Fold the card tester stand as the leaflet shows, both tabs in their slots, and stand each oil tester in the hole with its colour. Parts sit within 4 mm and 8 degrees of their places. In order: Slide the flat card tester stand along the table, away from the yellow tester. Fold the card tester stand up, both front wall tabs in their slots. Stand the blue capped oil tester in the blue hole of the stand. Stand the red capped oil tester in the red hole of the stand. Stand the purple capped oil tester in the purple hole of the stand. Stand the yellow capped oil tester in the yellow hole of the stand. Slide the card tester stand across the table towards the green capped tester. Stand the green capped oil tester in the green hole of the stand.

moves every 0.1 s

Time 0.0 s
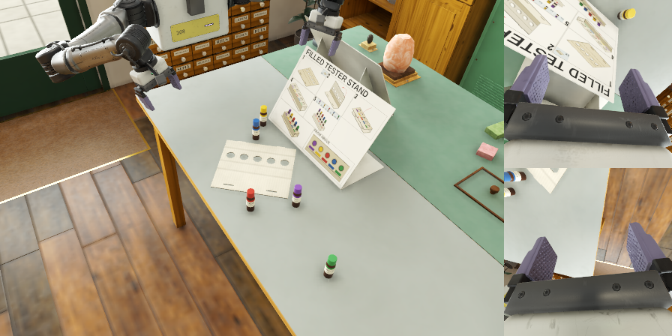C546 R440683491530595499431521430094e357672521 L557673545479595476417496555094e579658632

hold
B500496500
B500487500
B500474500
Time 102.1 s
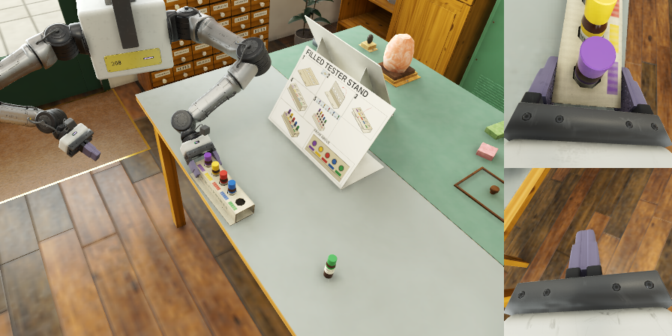C546 R380734481578548460454500411000e266707521 L471744473548551428417500444069e506686554

L523500458500495499500
L523500458499495499500e483506485
L523500458499495499500e480505484
L523500458499495499500e478507483
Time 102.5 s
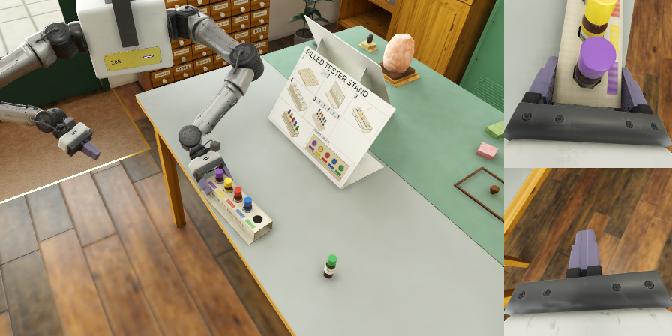C546 R380734481578548460454500411000e266706521 L480744457553551432421500439069e499688548

L523501458500495500500e475513483
L523501458500495499500e469513481
L521501459500496499500
L518501467500496499500
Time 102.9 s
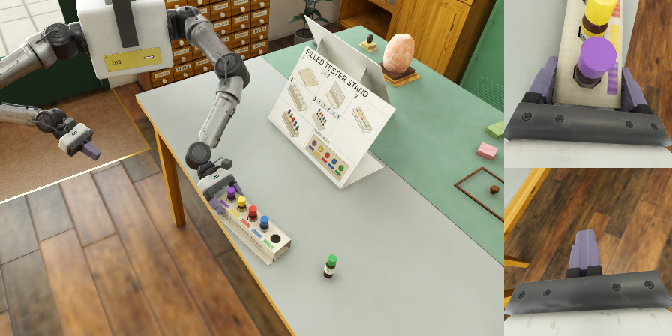C546 R381734481578548460454500411000e266706521 L491744436558551436426500433069e486694540

L513501477
L507501488
L502501496499499499500
hold
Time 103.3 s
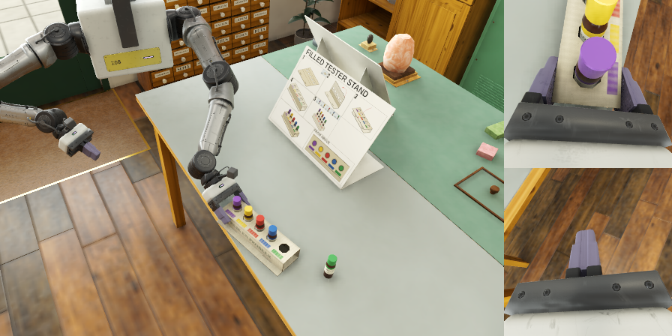C546 R380734481578548460454500411000e266706521 L494744430559551437427500431069e478698537

hold
L501501501
B500500499
L503501502 B500500498
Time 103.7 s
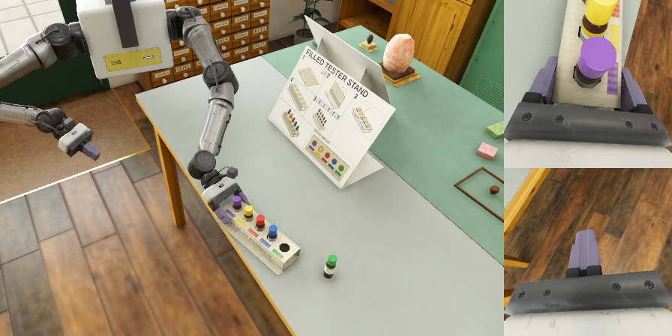C546 R380734481578548460454500411000e266706521 L494744430559551437428499431069e479698537

L505501504500499499500 B500500496
L507501505 B500500495
L509501506500499499500 B500500493
L511501507501498499500 B500500492
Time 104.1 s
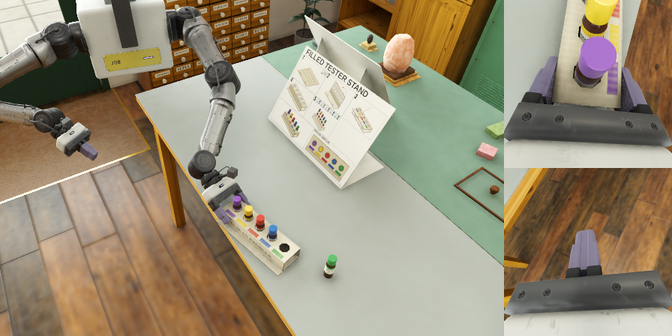C546 R378734481577548459453500412000e264706523 L494744430559551437428499431069e480697536

L513501508501498499500 B500500490
L515501509500498499500 B500500489
L517501510500497499500 B500500487
L518501512500497499500 B500500486
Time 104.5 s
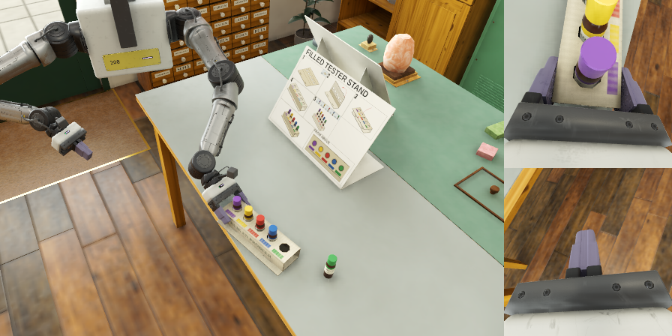C546 R373734482576548456450500414000e261706527 L494744430559551438428499431069e483696536

L520501512500497499500 B500501485
L521501513500497499500 B500501484
L523501514500496499500 B500500482
L525501515501496499500 B500500481
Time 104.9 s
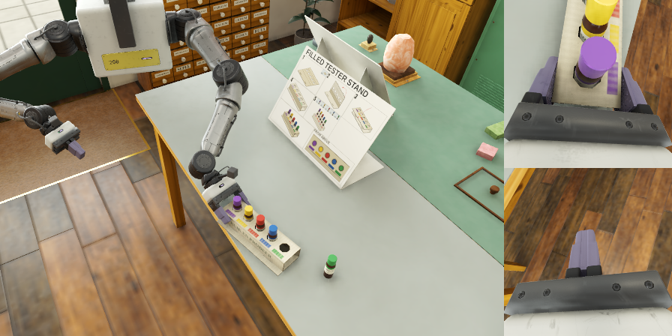C546 R367734483573548452445500416000e257706533 L494744430559551437428499431069e487695534

L525501516501496499500 B500500481
L526501516500496499500 B500500480
L527501517500495499500e518494511 B500500479
L529501518500495499500e518493510 B500500478
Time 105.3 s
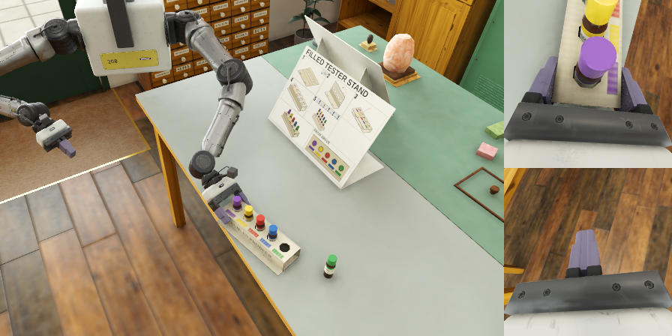C546 R359734484570548448440500420000e253706541 L494744430560551438428499431069e490693533

L529501518500495499500 B500500477
L530501519500495499500 B500500476
L530501519500495499500 B500501476
L530501519500495499500 B500501476
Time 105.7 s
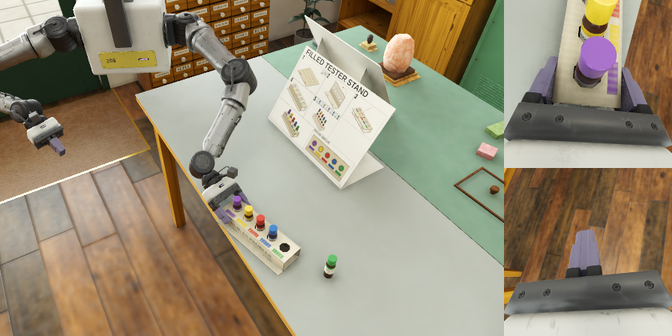C546 R350734486566548443435500424000e248706550 L494744430559551438428499431069e494691531

L531501519501495499500 B500500475
L532501519501495499500 B500500475
L531501519500495499500 B500500475
L531501519500495499500e520496514 B500500475
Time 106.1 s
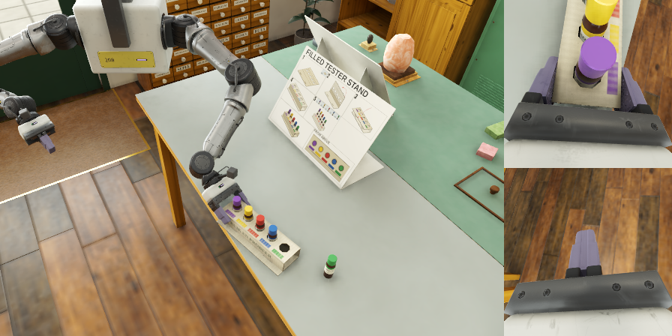C546 R340734489562548438429500429000e244706561 L494744430559551438428499431069e497691529

L531501519500495499500e519496515 B500500475
L531501519500495499500e519497516 B500500475
L531501519500495499500e519497515 B500500475
L530501519500495499500 B499500476
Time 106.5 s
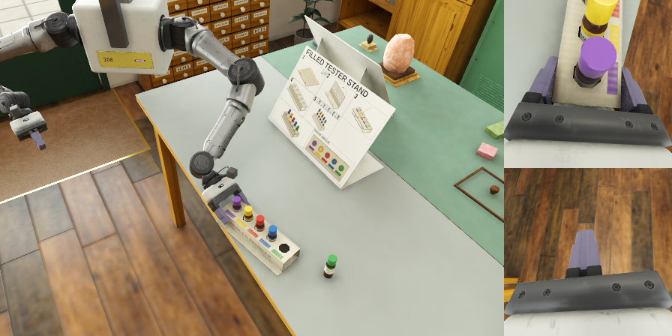C546 R331734493557548434424500435000e240706572 L494744430559551437428500431069e500689527

L529501518500495499500 B499500477
L528501518500496499500 B500501477
L528501518500496499500 B500501477
L527501517500496499500 B500500478
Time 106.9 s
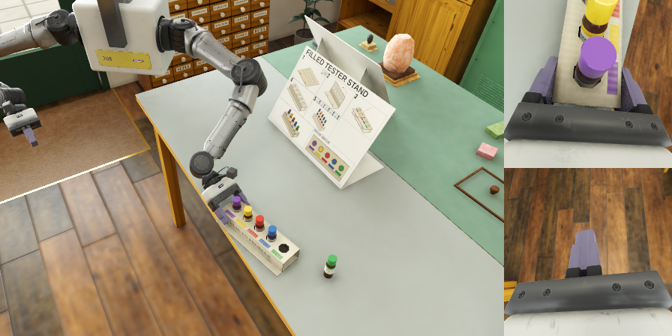C546 R323734497553548430420500440000e238706582 L494744430559551437427499431069e502689525

L526501516500495499500 B500500479
L524501515500496499500 B500500480
L523501514500496499500 B500500481
L522501514500496499500e512497512 B500500482
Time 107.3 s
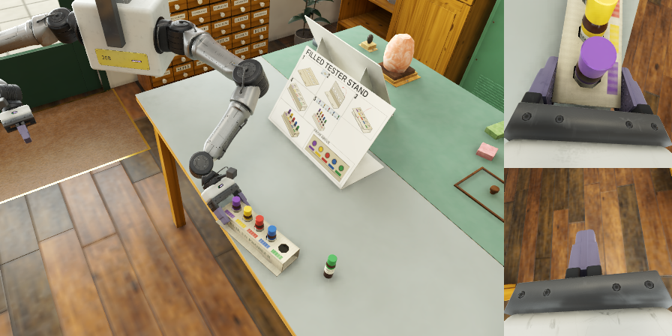C546 R316734501548548427416500445000e236706591 L494744430559551437428499431069e503689524

L521501513500497499500 B500500483
L519501512500497499500 B500500485
L517501511500497499500 B500500486
L516501510501497499500 B500500487
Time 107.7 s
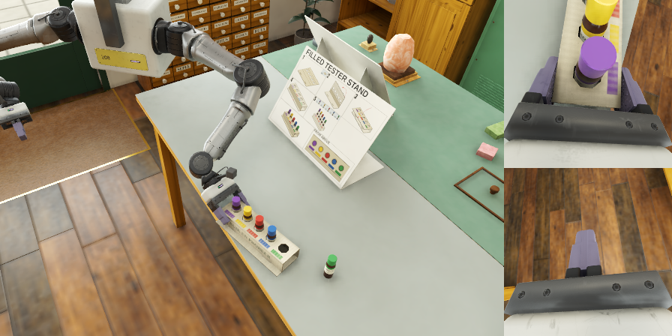C546 R311734504545548425414500449000e235706598 L494744430559551437428500431068e504688523

L514501509 B500500488
L512501507500498499500 B500500489
L510501506 B500500491
L508501505500499499500 B500500493
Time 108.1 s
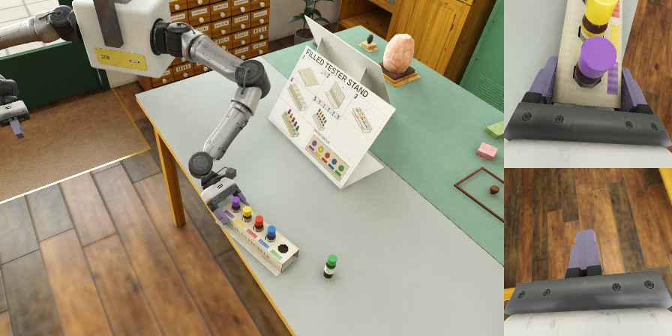C546 R308734506543548424413500451000e235706603 L493744430559551437427500431068e505688523

L507501504500499499500 B500500494
L505501503 B500500495
L503501502500499499500
hold
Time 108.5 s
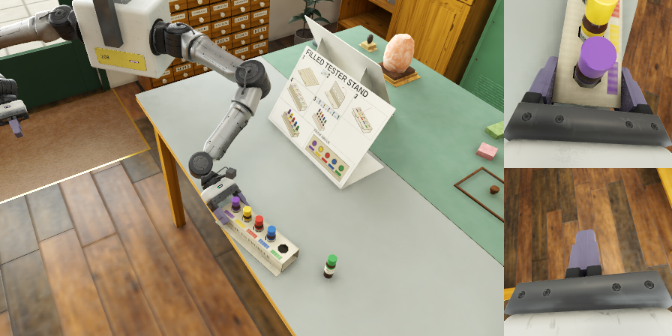C546 R307734507542548423412500452000e235706605 L493744430559551437428499431068e505689523

hold
hold
L505500492500499500500
L510500483500498499500
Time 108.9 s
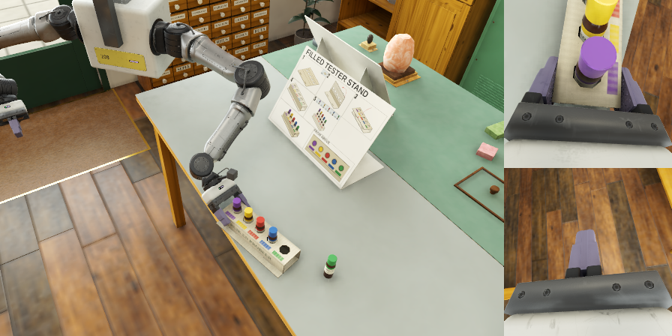C546 R307734507542548423412500452000e235706605 L495744428560551438428499430068e505689522

L516500472500497499500
L520500464500496499500
L522500461500495499500
L522500462500495499500
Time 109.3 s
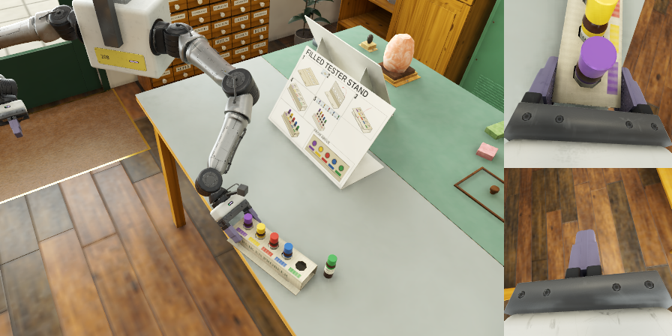C546 R307734507542548423412500452000e235706605 L502744414563551441432500427068e496691514

L520500466500496499500
L518500469500496499500
L515500475500496499500
L510500485500495499500
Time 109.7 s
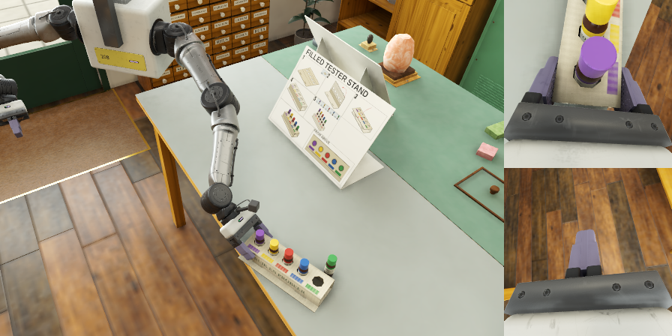C546 R307734507542548423412500452000e235706605 L511744400567551446437500422068e480697505

L507500496500496499500
L506500503500498499500
L508500507
L507500507500498499500
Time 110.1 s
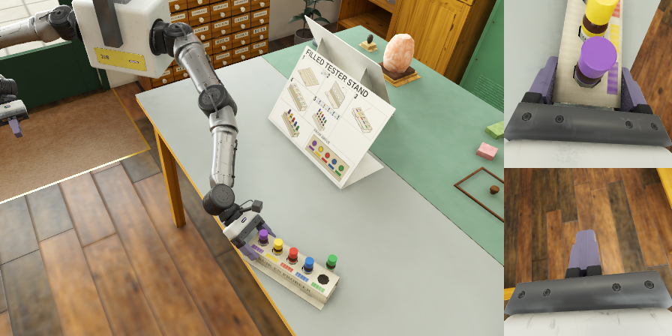C546 R307734507542548423412500452000e235706605 L514744402569551448440500420068e478699504

L506500507500497499500
L506500507500496499500
L509500509500495499500
L511500510500493499500
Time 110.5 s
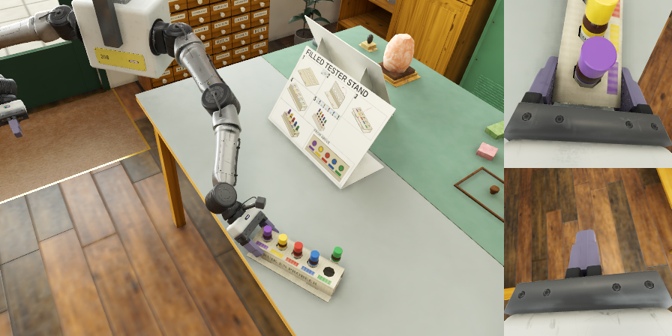C546 R306734507542548423412500452000e235706605 L516744405572551453445499416068e480698505

L511500510500493499500
L509500510500494499500
L508500510500494499500
L509500510500494499500
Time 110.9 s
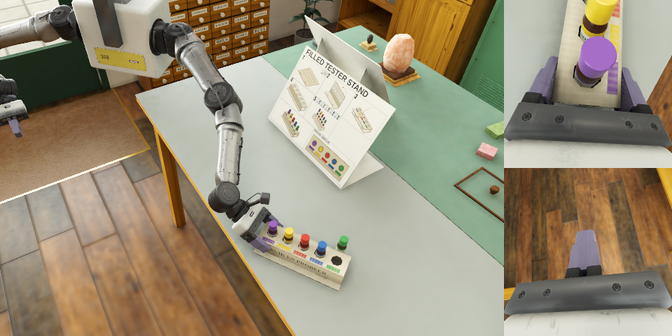C546 R307734507542548423412500452000e235706605 L520744409576551460454499411068e482698506

L509500511500493499500
L509500512500493499500
L508500511501493499500
L508500512501493499500
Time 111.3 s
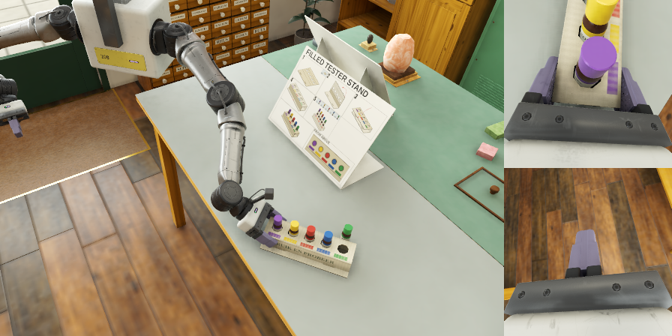C546 R307734507542548423412500452000e235706605 L524744414580551468463500407068e484697507

L507500512500493499500
L508500512500493499500
L508500512500493499500
L507500512500493499500
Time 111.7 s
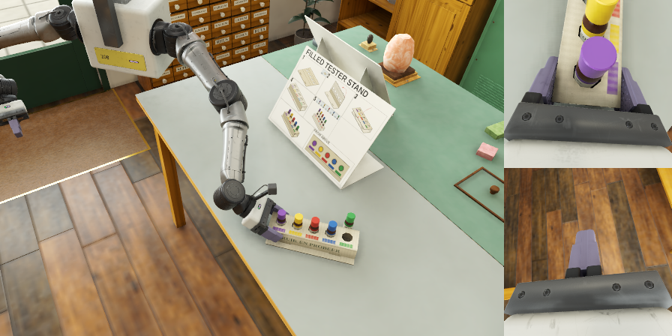C546 R307734507542548423412500452000e235706605 L527744419583551476473499404068e486697508

L506500513501495499500e507494505
L506500518
L506500519
L504500512
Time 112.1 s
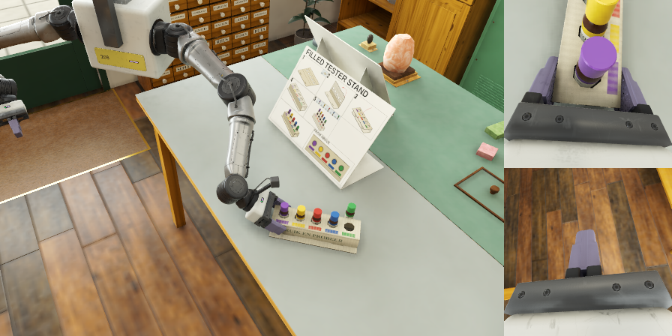C546 R307734507542548423412500452000e234706605 L529744426584550479476500403068e492694512

hold
hold
hold
hold
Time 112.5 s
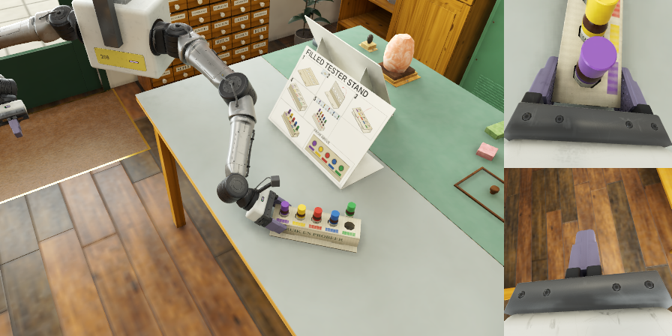C546 R307734507542548423412500452000e235706605 L529744426584551480476500403068e493693513

L502501510
L504501520
L507500525
L507500525
